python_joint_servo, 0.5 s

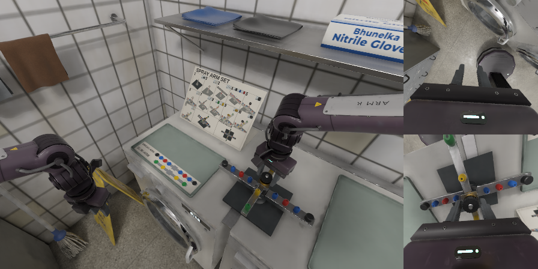R joints 115 28 -132 95 -58 19 -160, 513 -169 146, 0 0 -100, 71 71 0, 45. L joints 105 79 -126 115 -69 -6 -60, 365 370 78, -1 -1 -100, -5 -100 1, 30. Torso joints 810. Base. Camera 138 11 676, 72 8 -69, 11 -99 0
right.servo_j([2.003, 0.483, -2.304, 1.666, -1.019, 0.330, -2.794])
right.gripper.move(0.045)
left.servo_j([1.825, 1.386, -2.202, 2.003, -1.206, -0.103, -1.040])
left.gripper.move(0.030)
torso.move(0.810)
base.move(0.000, 0.000, 0.000)

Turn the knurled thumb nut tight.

right.servo_j([2.003, 0.483, -2.301, 1.670, -1.021, 0.323, -2.780])
right.gripper.move(0.024)
left.servo_j([1.825, 1.387, -2.202, 2.003, -1.206, -0.103, -1.041])
